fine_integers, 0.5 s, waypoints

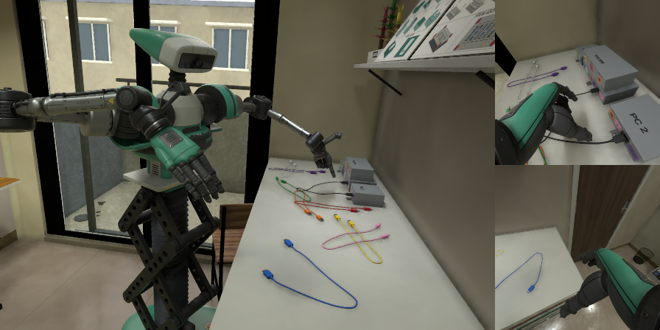R 416 -336 321, 15 44 -88, 94 -34 -1, 96, tips 15 -12 123, 21 106 124, 4 106 125, -13 107 122, -28 104 102. L 413 600 113, 44 22 -87, 45 -90 0, 48, tips 15 -4 127, 15 -91 125, 6 -43 74, -10 -40 66, -21 -39 60. Base. Camera 851 -860 568, -50 81 -29, 84 54 5
41610,-33591,32075,-22903,-16110,-5672,9600,1496,-1204,12306,2110,10565,12424,396,10633,12532,-1254,10669,12163,-2814,10436,10223,41334,60024,11294,-28555,-6710,-7469,4806,1496,-391,12686,1524,-9063,12514,629,-4330,7382,-964,-4030,6578,-2131,-3886,5966,0,0,0

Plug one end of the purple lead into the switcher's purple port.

41591,-33590,32084,-22908,-16113,-5672,9600,1492,-1200,12307,2112,10562,12425,393,10631,12533,-1256,10666,12164,-2815,10434,10224,34477,69574,10909,-28505,-6848,-7585,2585,1503,-1722,12435,1523,-7162,12536,627,-4314,7337,-971,-4053,6491,-2084,-3891,5914,-2,-1,-2
